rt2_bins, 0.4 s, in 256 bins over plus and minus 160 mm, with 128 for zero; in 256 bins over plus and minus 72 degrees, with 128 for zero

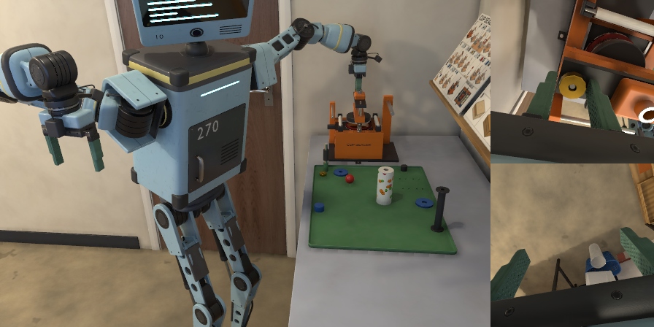R 126 -499 1234, 0 1 -100, 97 26 1, 110. L 153 843 1049, 0 0 -100, 53 -85 0, 36. Base. Camera 1004 -939 1627, -59 68 -43, 77 63 -7

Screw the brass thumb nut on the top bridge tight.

0 128 128 128 128 128 128 0 128 128 128 128 128 134 216 128 128 128
